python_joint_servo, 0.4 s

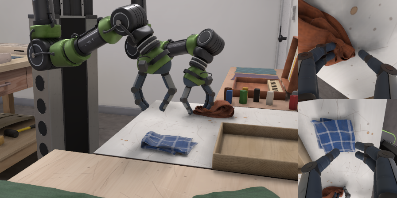R joints -7 -3 118 11 -77 164, 488 -152 928, 0 0 -100, -91 -41 0, 32, tips 0 -25 146, 12 24 147, -12 24 147. L joints -2 -4 106 31 -112 77, 420 173 844, 6 14 -99, -42 -90 -15, 49, tips 0 32 145, 12 -33 147, -12 -34 146. Torso joints 673. Base. Camera 1081 -847 1160, -64 73 -23, 75 66 1
right.servo_j([-0.117, -0.052, 2.067, 0.196, -1.340, 2.863])
right.gripper.move(0.032)
right.move_thumb(0.000, -0.025, 0.146)
right.move_index(0.012, 0.024, 0.147)
right.move_middle(-0.012, 0.024, 0.147)
left.servo_j([-0.042, -0.067, 1.857, 0.546, -1.963, 1.345])
left.gripper.move(0.049)
left.move_thumb(0.000, 0.032, 0.145)
left.move_index(0.012, -0.033, 0.147)
left.move_middle(-0.012, -0.034, 0.146)
torso.move(0.673)
base.move(0.000, 0.000, 0.000)

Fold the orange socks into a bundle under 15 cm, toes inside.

right.servo_j([-0.117, -0.051, 2.068, 0.196, -1.341, 2.863])
right.move_thumb(0.000, -0.026, 0.145)
left.servo_j([-0.031, -0.065, 1.848, 0.553, -1.964, 1.334])
left.gripper.move(0.038)
left.move_thumb(0.000, 0.025, 0.145)
left.move_index(0.012, -0.026, 0.147)
left.move_middle(-0.012, -0.034, 0.147)
